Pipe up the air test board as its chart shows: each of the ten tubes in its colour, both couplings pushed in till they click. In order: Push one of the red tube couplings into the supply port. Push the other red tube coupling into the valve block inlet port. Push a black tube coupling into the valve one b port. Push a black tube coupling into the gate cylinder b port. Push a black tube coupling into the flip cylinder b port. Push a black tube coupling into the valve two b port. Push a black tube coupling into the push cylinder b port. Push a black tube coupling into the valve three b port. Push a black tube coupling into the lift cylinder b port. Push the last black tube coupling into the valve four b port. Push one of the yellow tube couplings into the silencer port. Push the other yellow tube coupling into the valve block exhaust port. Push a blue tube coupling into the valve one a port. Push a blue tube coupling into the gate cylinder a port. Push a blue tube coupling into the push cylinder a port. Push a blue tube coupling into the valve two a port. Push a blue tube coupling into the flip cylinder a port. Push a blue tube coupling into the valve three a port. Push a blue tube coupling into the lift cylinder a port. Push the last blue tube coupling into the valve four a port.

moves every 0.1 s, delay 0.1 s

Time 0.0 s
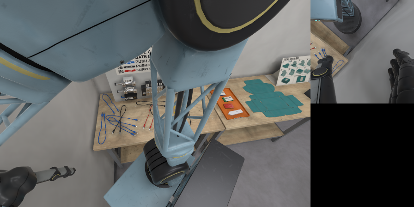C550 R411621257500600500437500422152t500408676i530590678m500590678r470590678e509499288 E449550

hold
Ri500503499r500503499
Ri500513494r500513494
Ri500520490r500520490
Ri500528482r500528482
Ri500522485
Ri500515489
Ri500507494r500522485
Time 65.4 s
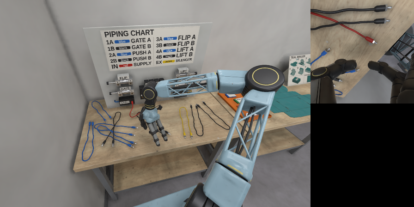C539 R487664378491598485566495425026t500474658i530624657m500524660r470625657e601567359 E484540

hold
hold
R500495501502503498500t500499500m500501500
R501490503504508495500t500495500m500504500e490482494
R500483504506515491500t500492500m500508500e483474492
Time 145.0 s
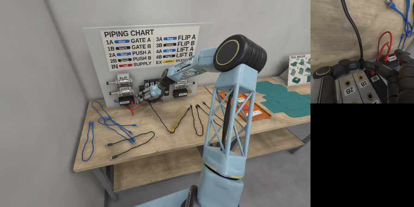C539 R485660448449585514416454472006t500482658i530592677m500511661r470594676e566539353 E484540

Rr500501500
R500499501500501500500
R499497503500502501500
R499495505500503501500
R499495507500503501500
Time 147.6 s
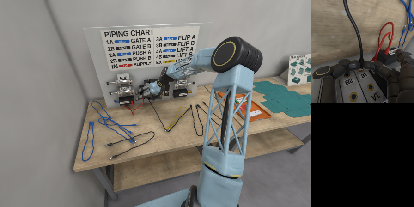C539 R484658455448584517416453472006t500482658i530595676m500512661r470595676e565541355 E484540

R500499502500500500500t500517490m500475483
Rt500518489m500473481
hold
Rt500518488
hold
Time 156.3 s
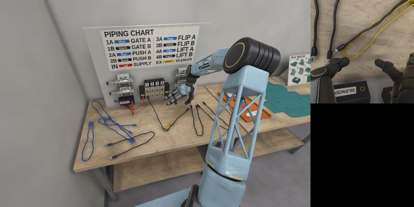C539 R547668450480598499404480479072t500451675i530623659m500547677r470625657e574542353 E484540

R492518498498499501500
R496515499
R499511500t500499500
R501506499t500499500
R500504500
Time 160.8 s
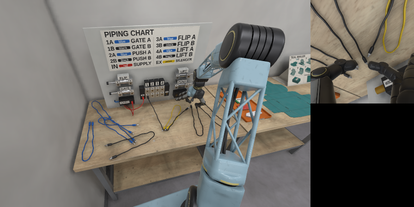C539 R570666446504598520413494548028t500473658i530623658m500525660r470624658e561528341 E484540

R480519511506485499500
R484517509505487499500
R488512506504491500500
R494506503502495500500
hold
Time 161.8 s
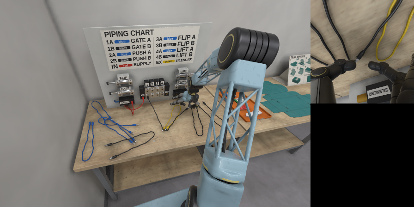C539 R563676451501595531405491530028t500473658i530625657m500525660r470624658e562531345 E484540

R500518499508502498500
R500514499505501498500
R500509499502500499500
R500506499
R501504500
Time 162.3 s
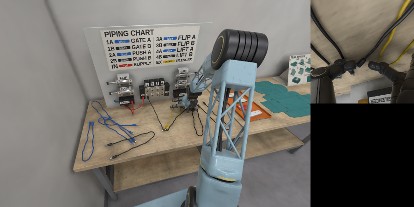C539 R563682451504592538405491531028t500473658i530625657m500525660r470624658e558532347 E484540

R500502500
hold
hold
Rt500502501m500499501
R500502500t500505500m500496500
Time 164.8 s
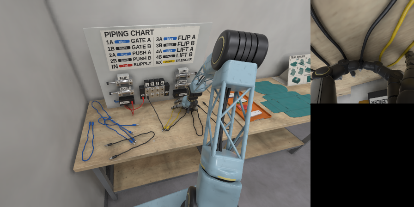C539 R563683451503592538406490531006t500481658i530613666m500511660r470607671e559533348 E484540

R499496497i500492505r500494503
R499489493
R498480486t500519488i500492505m500472481r500496502
R497473480i500492505r500496502
R496468476i500492504r500495502
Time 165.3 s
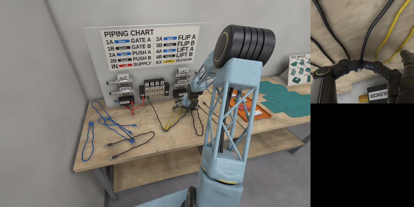C539 R562675445504592539405491531006t500482659i530603672m500511661r470600674e558526339 E484540

R495466473t500519488i500492504m500472480
R495466471
R494467470r500498501
R492468471
R488470471
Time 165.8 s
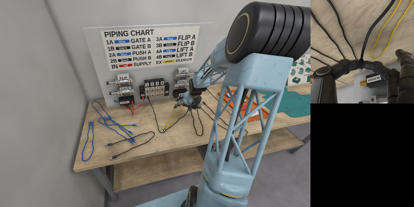C539 R559657430504592539405491531006t500482659i530595676m500511661r470595676e554514318 E484540

R483473471
R478476471
R475478471
R473479471
R473479470
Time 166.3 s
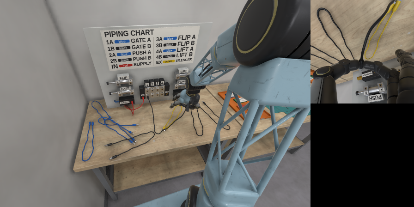C539 R547643413504592539405491531006t500482659i530595676m500511661r470594677e545506297 E484540

R473480471
R471482474
R468484479499498500500
R463489487499496501500
R458494496499495501500
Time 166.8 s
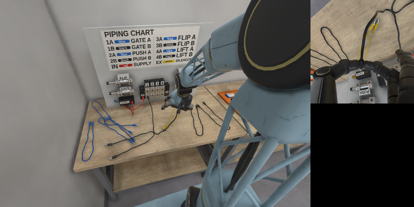C539 R530634401503592539405491529006t500482659i530595676m500511661r470594677e538503280 E484540

R452500505498493501500
R449502511498492501500
R447504513498492501500
R447503513499491501500
R446503514499491501500
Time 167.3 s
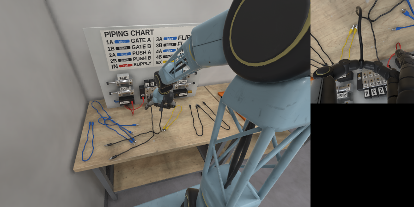C539 R502635405497593536402491515006t500482659i530595676m500511661r470594677e537505291 E484540

R447503513499491501500
R447503513499491501500
R447503513500491501500
R447503513499491501500
R446503513499491501500
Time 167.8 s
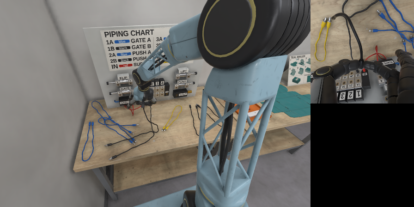C539 R473637412491594533400491499006t500482659i530595676m500511661r470594677e533509308 E484540

R447503513499491501500
R448504513500492501500
R450507513500492501500e486517535
R452511514499492501500
R460513519499494501500
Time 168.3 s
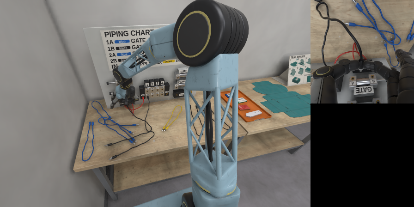C539 R445640419486595529402490483005t500482659i530595676m500511661r470594677e525518327 E484540

R469514523500495501500
R480514526
R489512528
R494509525
R496506519
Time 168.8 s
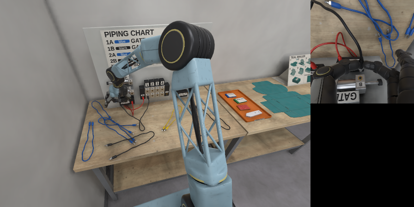C539 R434647433484595527403490479005t500482659i530595676m500511661r470594677e519529342 E484540

R498502512
R499501506
hold
R500500501
hold
hold
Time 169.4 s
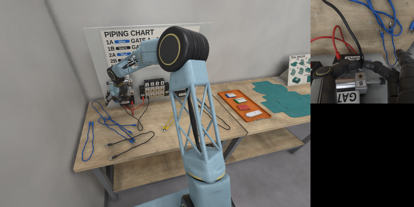C539 R433648437484595528403489479005t500482659i530595676m500511661r470594677e518531345 E484540

R500497501501499498500
R500494503501499496500
R499493504501499495500
R499495505501499495500
R500498504
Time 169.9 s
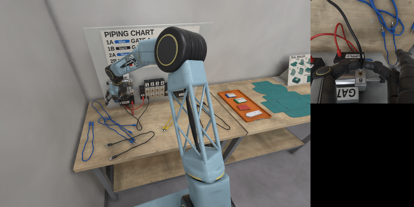C539 R433646438488595529403495477005t500482659i530595676m500511661r470594677e515531344 E484540

R499500503
hold
R500500501
hold
R500500500
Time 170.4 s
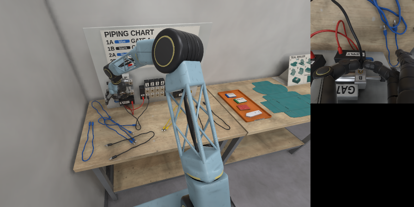C539 R433646439490595529403497477005t500482659i530595676m500511661r470594677e514532345 E484540

hold
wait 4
R500499501498501500500
R500498501496501499500
R500499502
R499500502
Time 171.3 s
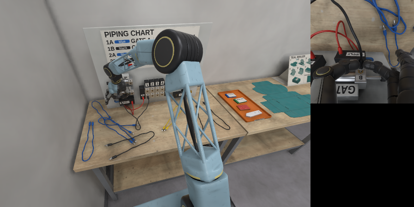C539 R433645440491596526403497478005t500482659i530595676m500511661r470594677e514533346 E484540

R499501502
R500502503
R500501504
R499499504
R499499504
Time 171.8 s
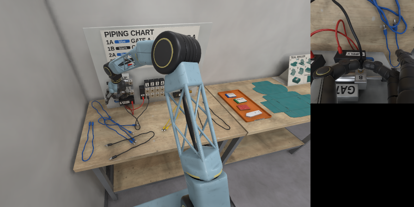C539 R432646441491596526403497478005t500482659i530595676m500511661r470594677e514534348 E484540

R499499504
hold
hold
R499498504497500499500
R499498506494500499500
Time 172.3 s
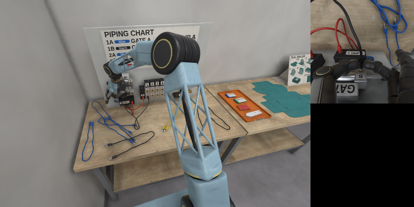C539 R432646442491596525402497478005t500482659i530595676m500511661r470594677e513536349 E484540

R499499507495500499500
R499499508
R498499509
R498500509
hold
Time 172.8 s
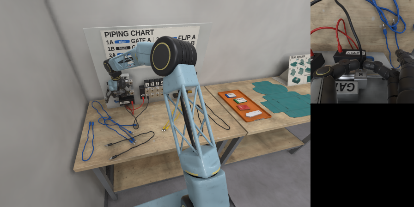C539 R432645444493598519402497478005t500482659i530595676m500511661r470594677e512539353 E484540

hold
hold
R499500504t500515491m500478486
Rt500505497m500492496
R500500502t500499500m500500501
R500500500m500501500
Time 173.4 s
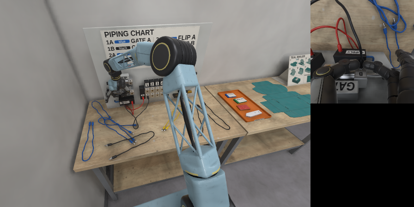C539 R432645444492598520402497478006t500482659i530595676m500511661r470594677e513538352 E484540

R501500497t500499500
R502498494t500498500m500502500
R503495488t500496500m500504500
R504491483t500494499i500510495m500508499r500510495
R506483476t500492499i500517491m500510499r500517491
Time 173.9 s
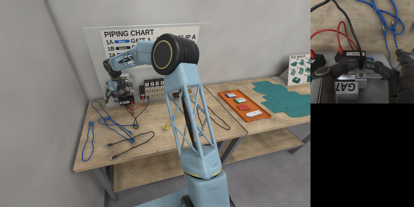C539 R433643439492598520402497478013t500478659i530597675m500515661r470596676e514535348 E484540

R508476471t500501499i500520488m500501499r500517490
R512469468t500500499i500516489m500501500r500516489
R516465468t500498500i500512490m500503500r500515489
R522464469t500493500i500509492m500508500r500512491
R526466469500500500500t500490501i500506495m500511500r500507494
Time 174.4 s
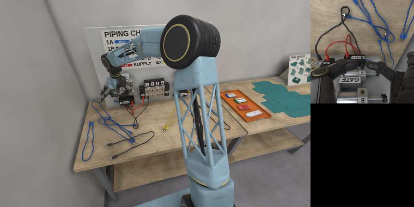C539 R440627423492597521403497478024t500474658i530621660m500522660r470622659e522520331 E484540

R530472468t500488502i500504497m500512500
R534477466500500499500t500488506m500512504r500501499
R536480465t500489510m500511509
R537482464t500494507r500503497
R537483464499501499500t500496504r500504496
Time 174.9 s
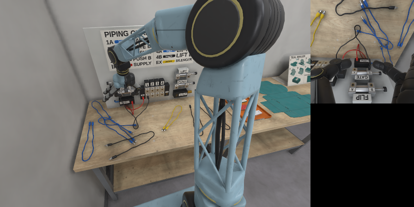C539 R458614404492597522403497478057t500459666i530625657m500540668r470622660e532508303 E484540

R537483463t500498501m500501501
R537483463500500499500t500499500
R537483463500500499500
R537482463
R536482464
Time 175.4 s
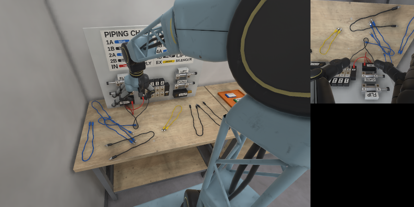C539 R478605384493597524402498478060t500457667i530625657m500540669r470621660e533503269 E484540

R532483468500500498500
R527485473
R519489482e496504471
R512493489
R505497495
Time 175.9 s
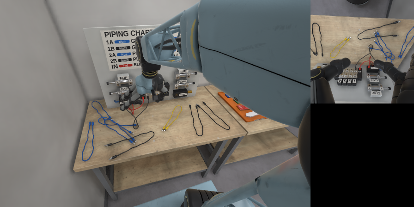C539 R491598371494597524402500478060t500457667i530625657m500541669r470621660e532505248 E484540

hold
hold
hold
R500500501495500499500t500504495m500496495r500504497
R499500501489500498500t500507491m500493491
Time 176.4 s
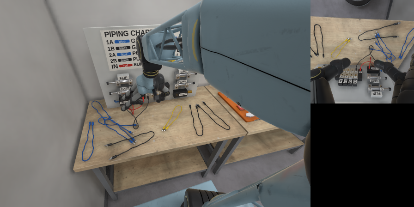C539 R491598371495598521402500478058t500458666i530625657m500540668r470622660e532504250 E484540

R496504502483497496500t500510492m500490492
R492508500480493495500t500509495m500490496
R484515496481486494500m500490499
R475522491484479494500t500504500m500494500
R467528485490472496500t500503501m500496500
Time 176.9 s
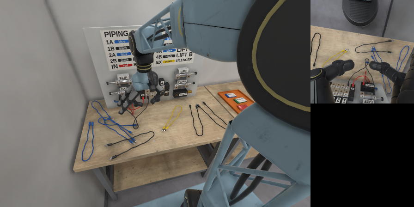C539 R484604368504599490409500459032t500470657i530625657m500525660r470625657e534503277 E484540

R462533482496468499500t500503501
R461534480499466501500t500503500m500499499
R461534481499466501500t500505499i500498502m500496498r500498502
R461535481499466501500t500502500i500500499m500499500r500500499e494505528
R460535481499466502500t500501499i500499501m500497499r500499501
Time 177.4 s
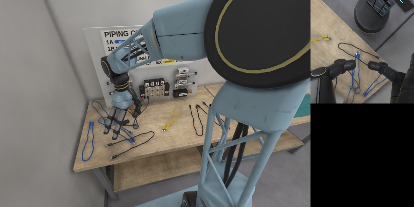C539 R464623358513599491452498412024t500474657i530624658m500522659r470624658e531505292 E484540

R461534481499466502500t500500501i500501499m500502501r500501499
R461534480499466502500
R461534480499467506500m500502501
R462534481499467511500
R467535483497469516500
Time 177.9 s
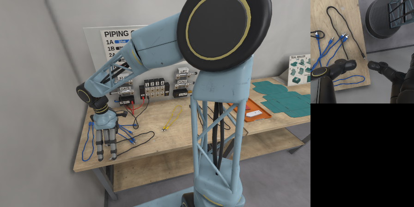C539 R442642347509600496515495401026t500474658i530625657m500524660r470625657e524510309 E484540

R471538485495473518500
R479538490494480516500e509518544
R486535494495488512500e508520545
R493527498497494507500e503515531
R498518499e499509516
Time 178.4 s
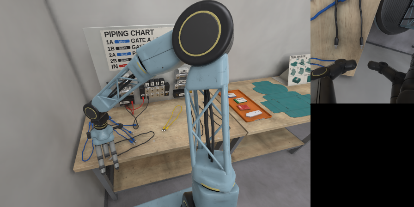C539 R431661341489599488548494413026t500474658i530625657m500524660r470625657e525519329 E484540

R500510500e499504506
R501503501499501501500e500501501
Re501499499
hold
R501500500
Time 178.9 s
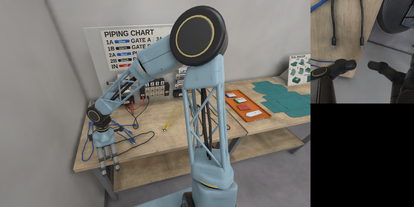C539 R431663342488598487548494412026t500474658i530625657m500524660r470625657e525520331 E484540

R503504501500499501500
R507508503499498502500
R512514506497498503500
R517519509495497503500
R516518508495497503500
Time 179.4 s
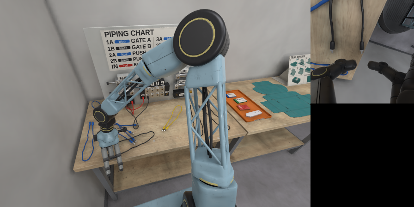C539 R436669344485597482551493415026t500474658i530625657m500524660r470625657e530524338 E484540

R511514505496498503500
R506507502
R502502501
hold
hold
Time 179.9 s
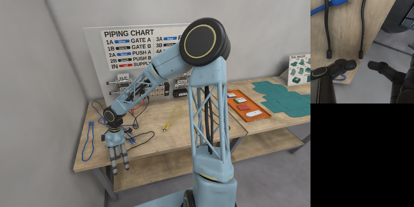C539 R439673346482596479553491416026t500474658i530625657m500524660r470625657e533527343 E484540

R500506501497501504500
R501512501495501508500
R503518502493501510500
R502519500493501510500
R500515500495501507500
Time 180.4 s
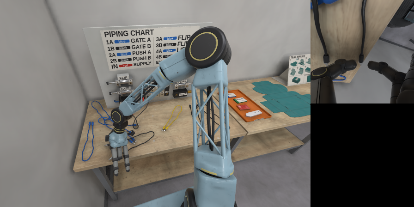C539 R439680346470591471553490416026t500474658i530625657m500524660r470625657e543537355 E484540

R500509500
R500505499
R500504500
hold
R500501500
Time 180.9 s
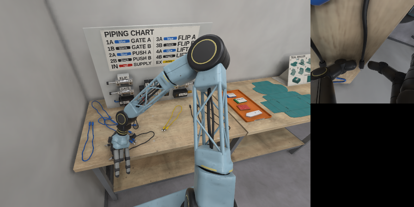C539 R439683346468589469553490416026t500474658i530625657m500524660r470625657e544541358 E484540

Rt500502500m500498500
Rt500505500m500495500
Rm500495500
Rt500504500m500495500
R500501500t500503500m500495500
Rt500503500m500495500
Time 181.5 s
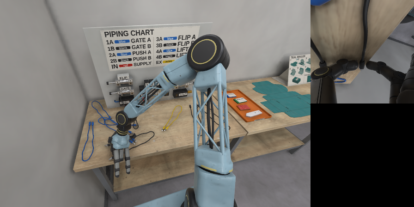C539 R439683346468590469553490416016t500479658i530625657m500518660r470625657e544541358 E484540

Rt500503500m500495500
Rt500503500m500495500
Rt500504500m500498500
Rt500502499i500499501m500495497r500499501
Rt500508495i500494505m500485491r500494505
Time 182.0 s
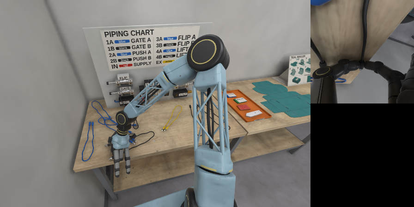C539 R439683346468590469553490416008t500482658i530625657m500514661r470625657e544541358 E484540

Rt500513492i500493506m500476484r500493506
Rt500514491i500492506m500476484r500493506
Rt500513493i500492506m500479487r500492506
R500502500t500514491i500492506m500477485r500492506
Rt500513492i500492505m500479487r500492506
